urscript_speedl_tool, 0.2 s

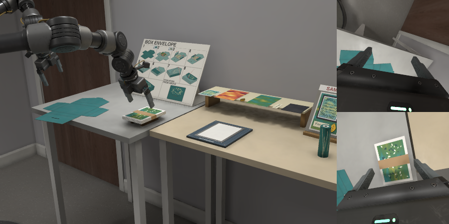R -130 483 1544, 25 91 34, 77 3 -64, 110. L -590 455 1922, 14 93 35, 43 -37 82, 110. Base. Camera 576, -1 33 95, 100 3 0

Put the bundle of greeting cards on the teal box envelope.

speedl(in_tool([-0.005, 0.005, 0.074, 0.08, 0.00, 0.04]), a=5) # right
rq_move(0) # right
speedl(in_tool([0.000, 0.000, 0.000, 0.00, 0.00, 0.00]), a=5) # left
rq_move(0) # left
set_base([0.000, 0.000, 0.00])
